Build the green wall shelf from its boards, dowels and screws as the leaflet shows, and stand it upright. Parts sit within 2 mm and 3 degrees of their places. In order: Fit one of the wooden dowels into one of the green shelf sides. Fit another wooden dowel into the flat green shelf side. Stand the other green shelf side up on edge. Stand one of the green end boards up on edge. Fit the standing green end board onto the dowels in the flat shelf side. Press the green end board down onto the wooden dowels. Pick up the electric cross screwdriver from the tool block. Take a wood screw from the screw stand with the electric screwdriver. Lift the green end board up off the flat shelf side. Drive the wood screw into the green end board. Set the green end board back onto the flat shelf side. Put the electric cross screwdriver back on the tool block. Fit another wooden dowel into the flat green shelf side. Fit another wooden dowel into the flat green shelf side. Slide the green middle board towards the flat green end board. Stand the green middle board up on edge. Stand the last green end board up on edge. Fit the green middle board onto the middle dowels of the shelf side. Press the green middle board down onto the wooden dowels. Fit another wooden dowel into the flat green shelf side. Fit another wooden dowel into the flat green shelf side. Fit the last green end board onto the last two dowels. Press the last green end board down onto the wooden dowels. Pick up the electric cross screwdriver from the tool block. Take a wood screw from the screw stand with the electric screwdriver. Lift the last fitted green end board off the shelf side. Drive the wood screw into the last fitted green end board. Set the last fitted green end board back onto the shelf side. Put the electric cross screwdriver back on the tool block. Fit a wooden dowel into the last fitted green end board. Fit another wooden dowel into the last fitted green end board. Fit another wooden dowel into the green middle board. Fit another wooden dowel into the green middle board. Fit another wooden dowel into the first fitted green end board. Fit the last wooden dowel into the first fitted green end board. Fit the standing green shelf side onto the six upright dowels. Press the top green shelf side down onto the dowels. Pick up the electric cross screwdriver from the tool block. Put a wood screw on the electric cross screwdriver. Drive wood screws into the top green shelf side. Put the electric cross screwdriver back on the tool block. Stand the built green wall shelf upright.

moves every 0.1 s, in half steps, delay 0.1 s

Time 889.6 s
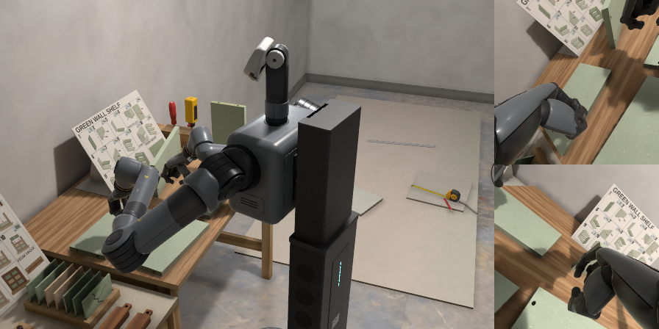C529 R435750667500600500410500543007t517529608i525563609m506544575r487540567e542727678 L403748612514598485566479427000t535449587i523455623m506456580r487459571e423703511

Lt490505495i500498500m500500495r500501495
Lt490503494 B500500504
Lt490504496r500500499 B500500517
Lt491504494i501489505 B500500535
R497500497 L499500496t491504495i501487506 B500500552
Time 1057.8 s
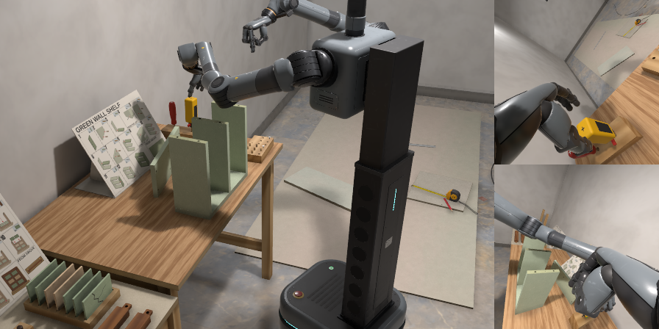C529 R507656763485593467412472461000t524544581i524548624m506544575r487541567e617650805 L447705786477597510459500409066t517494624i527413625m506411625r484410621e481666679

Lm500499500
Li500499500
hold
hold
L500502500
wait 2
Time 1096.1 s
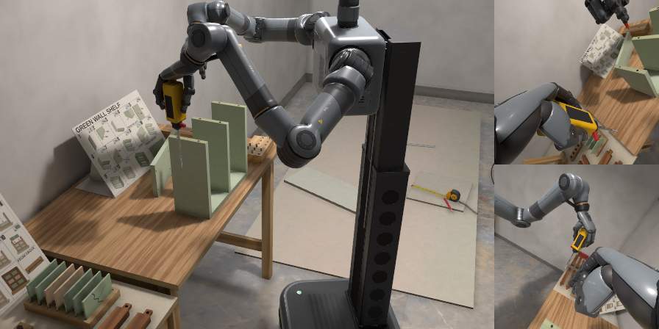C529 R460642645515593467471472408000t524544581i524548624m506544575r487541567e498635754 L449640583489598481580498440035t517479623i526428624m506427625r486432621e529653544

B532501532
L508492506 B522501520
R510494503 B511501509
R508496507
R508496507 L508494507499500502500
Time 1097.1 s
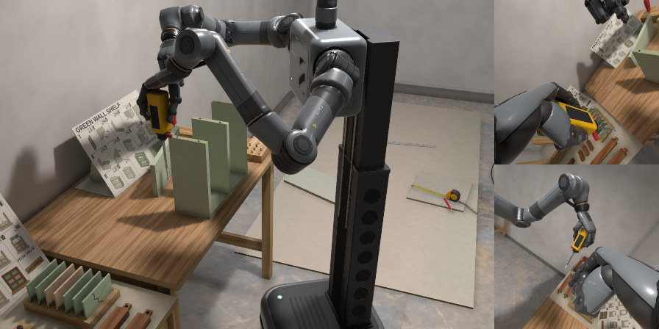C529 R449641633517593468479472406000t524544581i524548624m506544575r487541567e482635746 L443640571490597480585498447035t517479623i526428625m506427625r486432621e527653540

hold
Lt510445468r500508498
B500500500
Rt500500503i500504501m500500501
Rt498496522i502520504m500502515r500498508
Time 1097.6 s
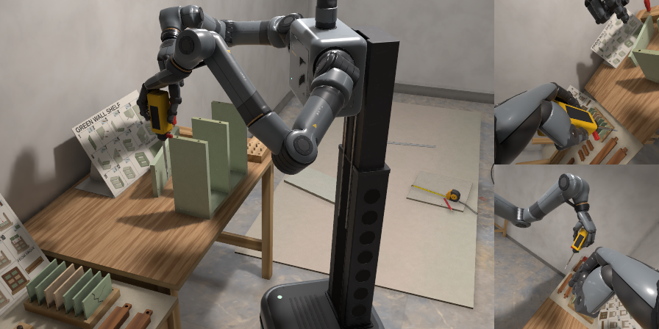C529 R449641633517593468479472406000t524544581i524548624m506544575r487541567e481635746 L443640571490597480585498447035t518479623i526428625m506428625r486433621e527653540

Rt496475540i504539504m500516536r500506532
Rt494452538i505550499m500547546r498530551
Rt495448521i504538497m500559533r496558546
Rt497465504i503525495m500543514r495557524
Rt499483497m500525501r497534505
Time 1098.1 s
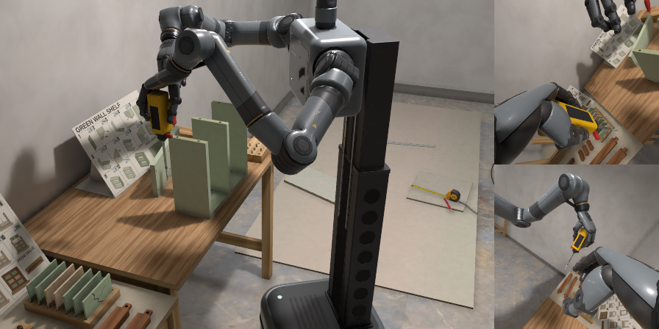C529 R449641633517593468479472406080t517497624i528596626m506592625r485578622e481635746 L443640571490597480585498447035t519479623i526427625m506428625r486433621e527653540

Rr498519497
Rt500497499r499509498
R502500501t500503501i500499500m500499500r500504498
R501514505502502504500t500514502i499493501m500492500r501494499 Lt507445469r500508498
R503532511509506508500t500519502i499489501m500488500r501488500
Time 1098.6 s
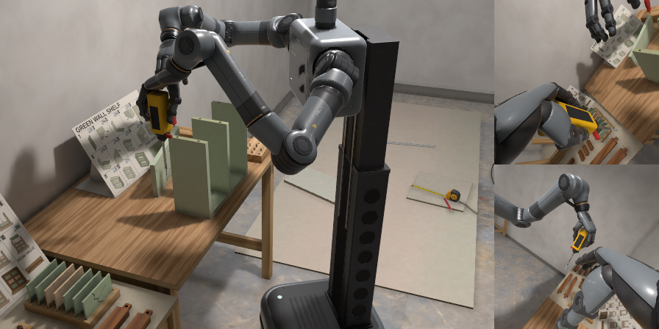C529 R449642633517593468479472406096t517489622i529604624m506606624r482605621e482636747 L443640571490597480585498447035t519479623i526427625m506428625r486433621e527653540

R504556516515510514500i499486500m500488500r501488500
R504574521518512517500t500512500i499488500m500488500r501487500
R505586524521514519500t500506500i499488500m500488500r501488500
R504594525525514521500t500507500i499494500m500488500r501489500
R504598525525514524500i500495500m500495500r500495500
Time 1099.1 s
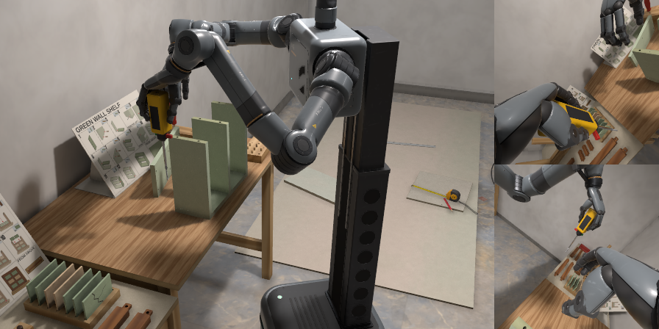C529 R449660639501599483472484405059t517510624i527585625m506587625r484586621e486637752 L443640571490597480585498447035t519479623i526428625m506428625r486434621e527653540

R505598526525516524500i500496500m500495500r500496500
R504592525524516523500t500509500i500494500m500498500
R503586523522514522500t500499500i500499500m500499500r500499500
R503572518518510517500t500499500i500499500m500499500
R504554514513508513500i500501500r500499500
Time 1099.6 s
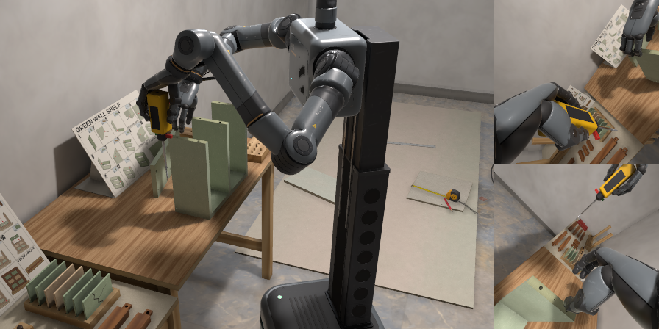C529 R450685646481598507461499408048t517516624i527580625m506581625r484581621e489646753 L443640571490597480585498447035t519479623i526428625m506428625r486434621e527653540

R501532510508504510500 Lt506445469r500508497
hold
hold
hold
hold
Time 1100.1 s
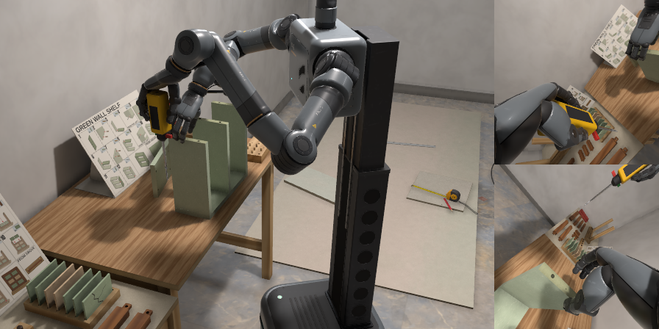C529 R450691648476596512459501409050t517514624i527580625m506580625r484580621e490648752 L443640571490597480585498447035t517479623i526428625m506427625r486433621e527653540

R505514508498500496500
R505532515496498495500
R498548515
R491558511
R488562509
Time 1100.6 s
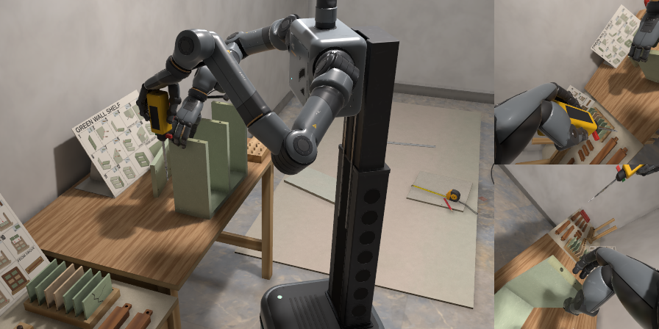C529 R449700650478597510460500409050t517513624i527580625m506580625r484580621e494651754 L443640571490597480585498447035t517479623i526428625m506427625r486433621e527653540

R487562506
R488552505
R492542505
R495530504
R495524504
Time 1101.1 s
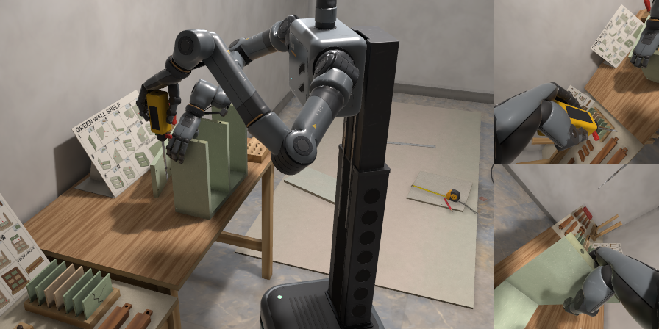C529 R446713651478597510459500409050t517513624i527580625m506580625r484580621e496657754 L443640571490597480585498447035t517479623i526428625m506427625r486433621e527653540

hold
hold
R501504503t500503500i500497500m500497500r500497500
Rt500505500i500495500m500495500r500495500
Rm500495500
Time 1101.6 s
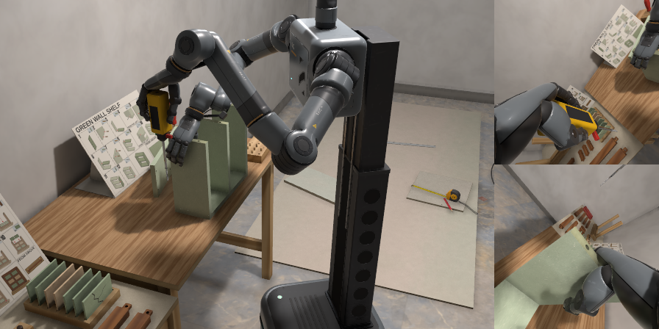C529 R446715651478597510460500409046t517515624i526578625m506578625r485577621e496657753 L443640571490597480585498447035t517479623i526428625m506427625r486433621e527653540

Rt500505500i500495500m500495500r500495500
Rt500504500i500495500m500495500r500495500
Rt500504500i500495500m500495500r500495500
Rt500504500i500495500m500495500r500495500
Rt500504500i500495500m500495500r500495500
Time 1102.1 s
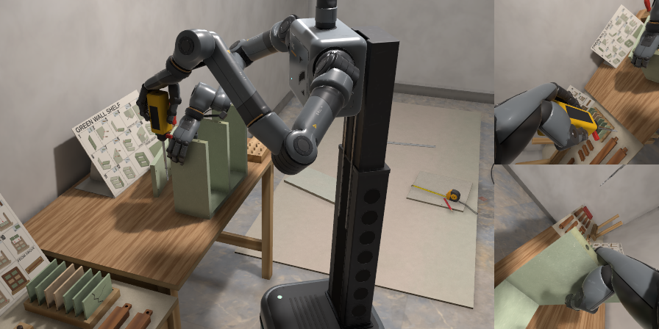C529 R446715651478597510460500409032t517522624i526570625m506570625r485570621e496657753 L443640571490597480585498447035t517479623i526428625m506427625r486433621e527653540

Rt500505500i500495500m500495500r500495500
Rt500505500i500495500m500495500r500495500
Rt500505500i500495500m500495500r500495500
Rt500505500i500495500m500495500r500495500
Rt500505500i500495500m500495500r500495500
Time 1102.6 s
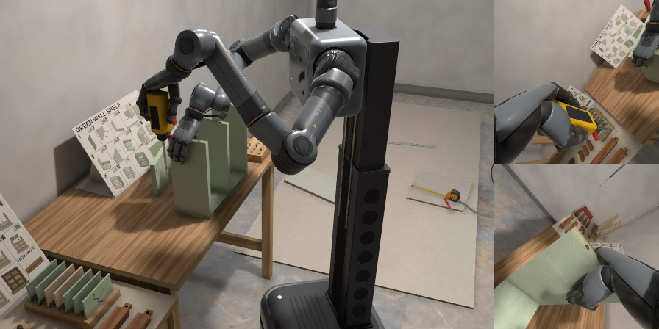C529 R446715651478597510460500409018t517528624i525563625m506563625r486563621e496657753 L443640571490597480585498447035t517479623i526428625m506427625r486433621e527653540

Rt500505500i499494500m500499500r500497500
Rt500502499i500499499m500499499r500499500
Rt502523492i499488495m500493497r500496499
Rt506543477i498476488m500486493r501493497
Rt509553463i497468482m500482491r501490496
Rt510552464
Ri497468482m500482491
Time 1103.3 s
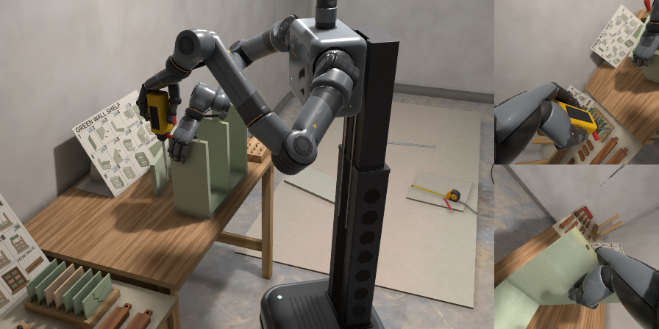C529 R446715651478597510460500409011t516533623i525560624m506561624r486561621e496657753 L443640571490597480585498447035t517479623i526428625m506427625r486433621e527653540

hold
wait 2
R502494508497500501500
R505484512496500502500e508484518
R504478509495500504500
R502474501492500505500
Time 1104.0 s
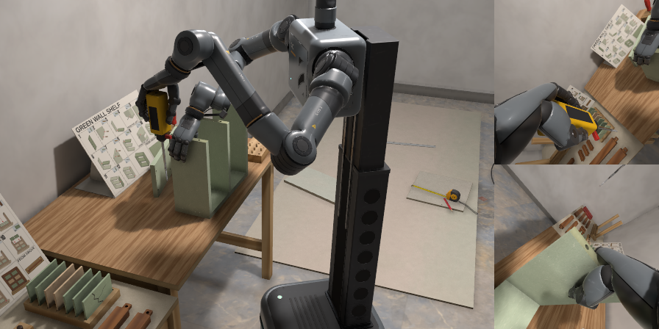C529 R446714653478597509459499409011t516533623i525560624m506561624r486561621e497655755 L443640571490597480585498447035t517479623i526428625m506427625r486433621e527653540

R493476477
R483480450
R475482432495498504500
R474478429
R476478430496500502500
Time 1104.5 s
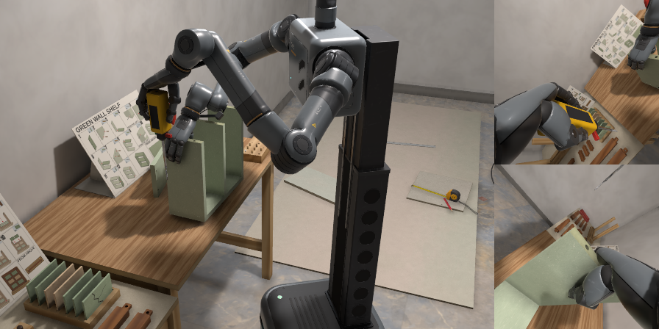C529 R441711641477597506460496408011t516533623i525560624m506560624r486561621e491659746 L443640571490597480585498447035t517479623i526428625m506427625r486433621e527653540

R477480433
R478486436
R478484436496500502500
R478486436
R476486435496502502500
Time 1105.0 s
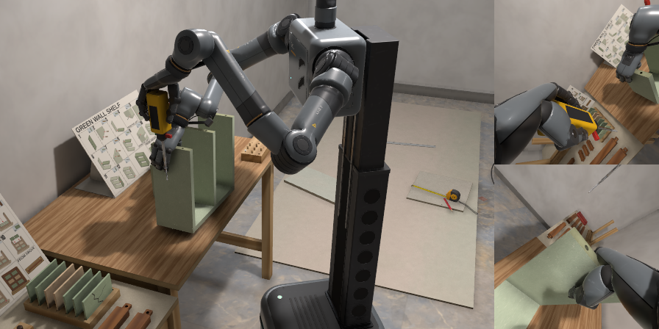C529 R434710624477597504460494408011t516533623i525560624m506560624r486561621e483661730 L443640571490597480585498447035t517479623i526428625m506427625r486433621e527653540

R476484435
R477486437498500503500
R481486445498500503500
R487486455e489492456
R494488475e493494477
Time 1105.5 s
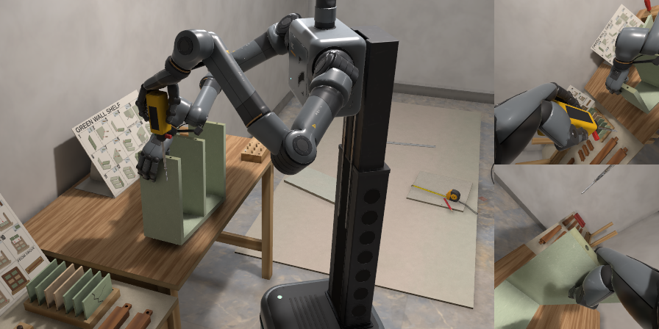C529 R427708608476597503460493409011t516533623i525560624m506560624r486561621e479660714 L443640571490597480585498447035t517479623i526428625m506427625r486433621e527653540

Re499498495
hold
hold
R503492502499502502500
hold
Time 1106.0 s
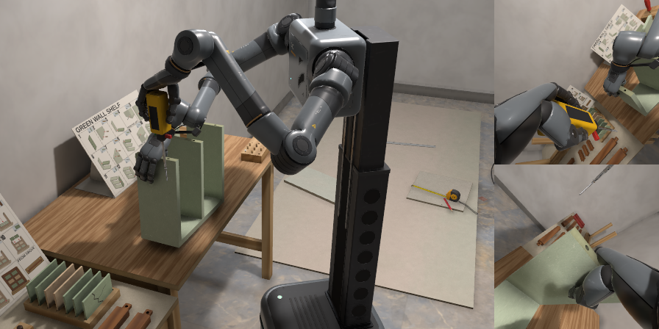C529 R426708607475597503460492409011t516533623i525560624m506560624r486561621e479660713 L443640571490597480585498447035t517479623i526428625m506427625r486433621e527653540

R504492500499500502500
hold
R501490494
R493486477498502503500
R491478472495500504500t512552464i497469483r501490496
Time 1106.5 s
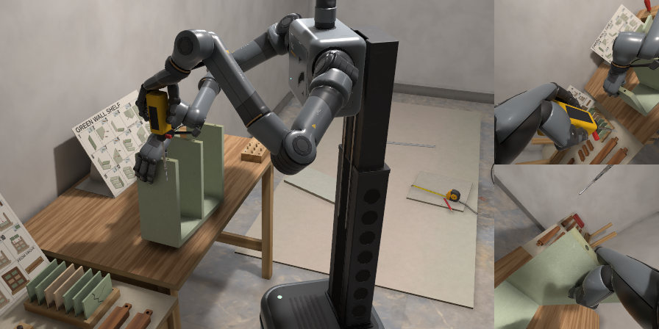C529 R425708606475597503459492409011t516532623i525560624m506560624r486561621e478660711 L443640571490597480585498447035t517479623i526428625m506427625r486433621e527653540

R498466480490500506500
R507456509486502508500
R519442539481502509500
R526434562478500510500
R531434569475500511500
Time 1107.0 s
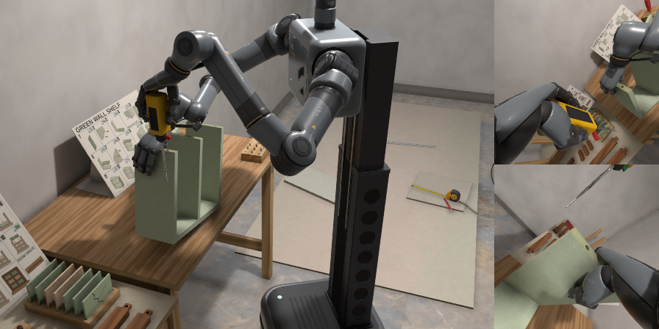C529 R427697609469594489461477411011t517533623i525560624m506560624r486561621e481662721 L443640570490597480585498447035t517479623i526428625m506427625r486433621e527653540

R531440569475502511500e536512593
R532446568475502511500e544510591
R533450570475502511500
R535452574476500509500
R538456578478500510500 L503500506503500499500
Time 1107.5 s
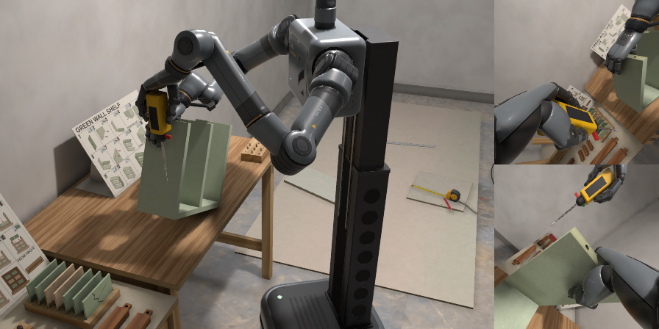C529 R434683627460586469464454419011t517532623i525560624m506560624r486560621e494664745 L443640571490597480585498447035t517479623i526428625m506427625r486433621e527653540

R537460580477502512500 L502506513509500496500
R537466580475502511500 L499516518517498491500
R538470581475500511500 L495524520523498488500
R538476581476500509500 L493530524529498487500
R538480581476500509500 L493534528532496484500
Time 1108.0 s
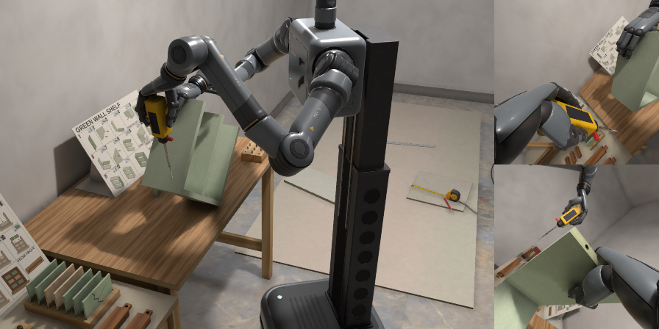C529 R443674648452573452469435431011t517532623i525560624m506560624r486560621e519665764 L442646576499600497585499447035t517479623i526428625m506427625r486433621e525657543

R540484582476502509500 L492536530535496484500
R539490583474502508500 L492536530534496485500
R539494583473500510500 L493538528532498484500
R539498583475500511500 L493538528532498484500
R537504582476502509500 L491538527532496484500t507445470m500521492r500508497
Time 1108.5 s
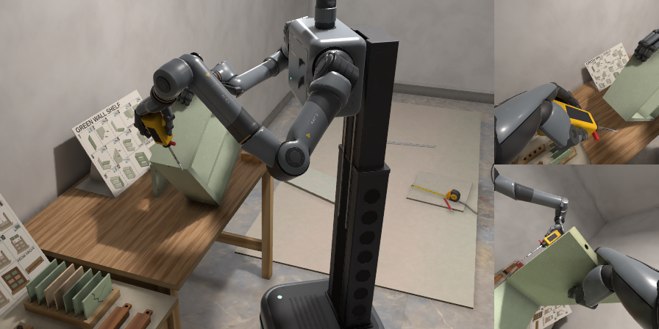C529 R453671670445556438476419447011t517532623i525559624m506560624r486560621e550664771 L439656585515595528586501450035t517479623i526428625m506427625r486433621e524664549

R537508582474502508500 L491538527535496484500r500508497
R537512582474500508500 L493540528535496484500
R536516581474500508500 L492540530532496484500r499508498
R537522580474502508500 L492540530532498484500i497534487r499508498
R535526579474502508500 L492540530534498485500r499508498
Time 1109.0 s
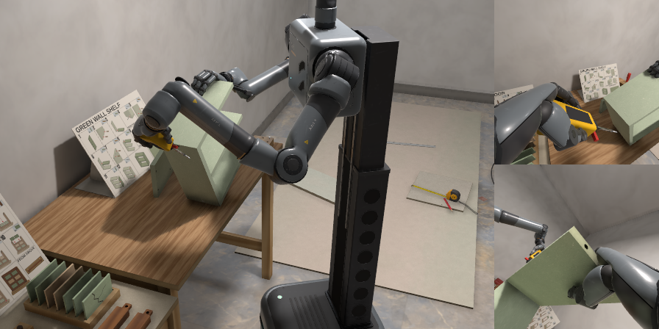C529 R463673692440536429484407466011t517532623i525559624m506560624r486560621e571659769 L437667594529577556588501453035t515479623i526428625m506427625r485432621e524672556

R533530578474500508500 L493540528532496484500r499509497
R532534577474500508500 L493542528532496484500t510445470r499509497
R529534568475500506500 L490542529532496484500r499509497
R524530554481500505500 L489542531533498483500r499509497
R517526542484502504500 L492544530535496484500r499509498
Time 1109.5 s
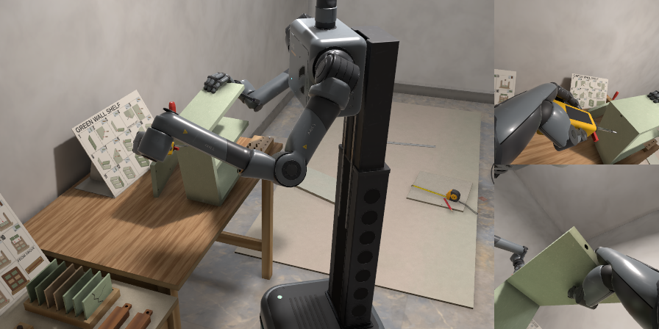C529 R471680710438517423493401484011t517532623i525559624m506560624r486560621e577660766 L435678604538550577589501455035t515479623i526428625m506427625r485431621e524678564

R515524537485502503500 L493544528534496485500i497534486r499508498
R516524532486500504500 L494540529530498485500r499508498
R516526532486500504500 L496530530523498488500r499509497
R515526534485502503500 L503522534517498491500t511445469r499509497
R514526531487502502500 L512510539510498494500r499509497
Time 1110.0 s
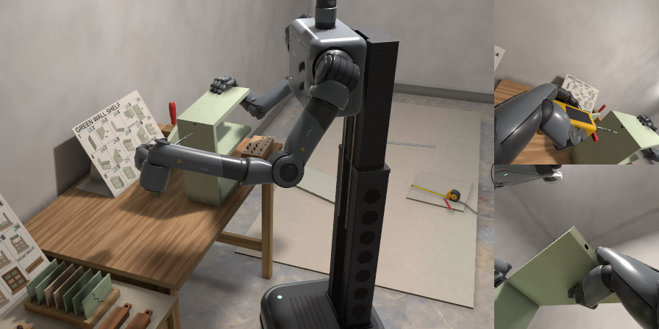C529 R476686720437505422498400496011t517532623i525559624m506560624r486560621e577663764 L434687613541524588591500458035t515479623i526428625m506427625r485431621e525683572

R512520523490500501500 L519502543r499508498
L520500542r499508498
L516500532r499508498
L507498516r499508498
Lr499508498
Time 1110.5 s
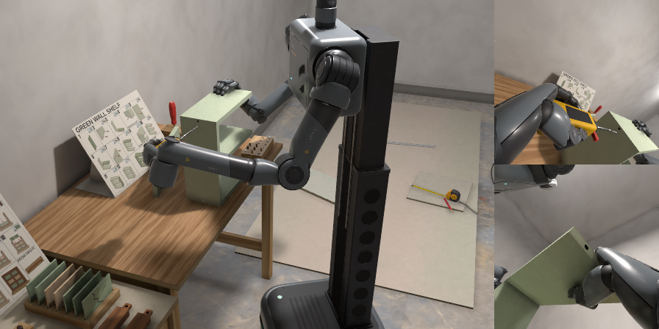C529 R477688723438501422499400500011t517532623i525559624m506560624r486560621e576665763 L438687622541522588591500458035t516479623i526428625m506427625r486432621e529687576

Lr499508498
Lr499508498
Lt511445469r499508498
Lr499508498
L501498494r499508498
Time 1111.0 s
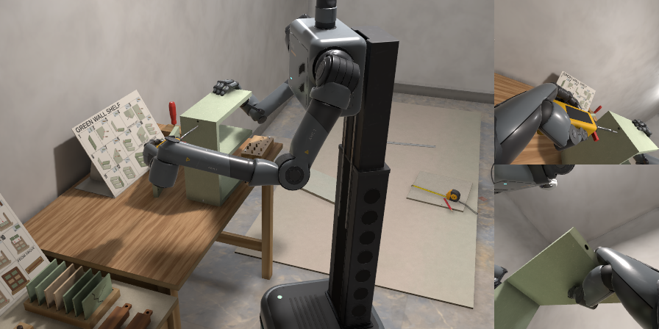C529 R477688723438501422499400499011t517532623i525559624m506560624r486560621e576665763 L438687622541522588591500458035t517479623i526428625m506427625r486432621e529687576

Lr499508498
Lr499507498
Lr499507498
Lr499507498
Lr499507498
Lr499507498
R501498498 L497498505503500499500r499507498
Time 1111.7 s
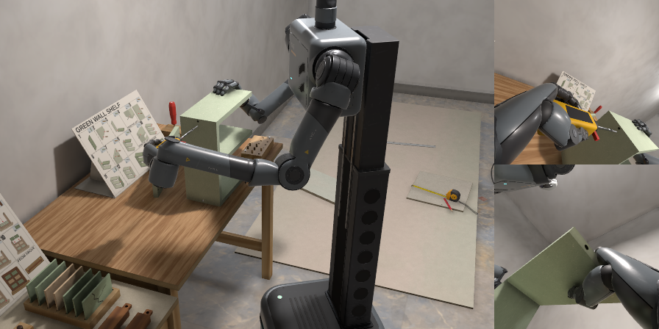C529 R477688723438501422499400499011t517532623i525559624m506560624r486560621e576665763 L438687621541522588591500458035t517479623i526428625m506427625r486433621e529687576

R501496498 L492496514505500499500r499507498
Rm500484492r501490496 L493496512t509445469r499507498
L497498505r499507498
Lr499507498
Lr499507498
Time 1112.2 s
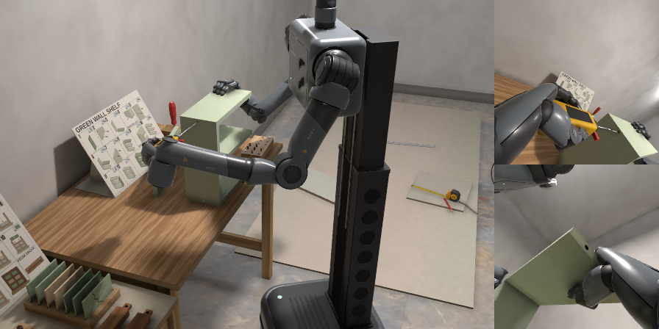C529 R477688723437501422499400500011t517532623i525559624m506560624r486560621e576664763 L436687624541520589591500458035t517479623i526428625m506427625r486433621e528687577

Lr499507498
L502496501r499507498
L504496505r499507498
L505496508r499507498
L506498506r499507498
L505498503r499507498
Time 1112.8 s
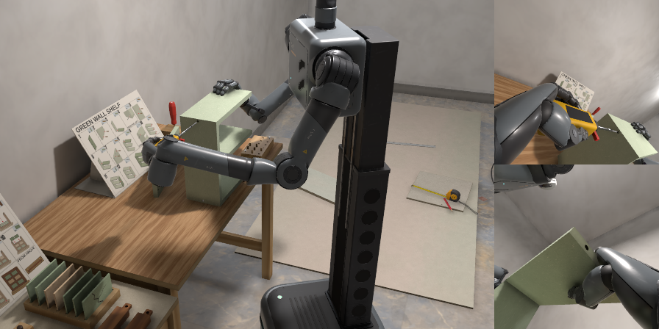C529 R477688723437501422499400500011t517532623i525559624m506560624r486560621e576664763 L437686625541520589591500458035t517479623i526428625m506427625r486433621e528687578

Lr499507498
L501498498r499507498
Lr499507498
Lr499507498
L502498501r499507498
L503498502r499507498
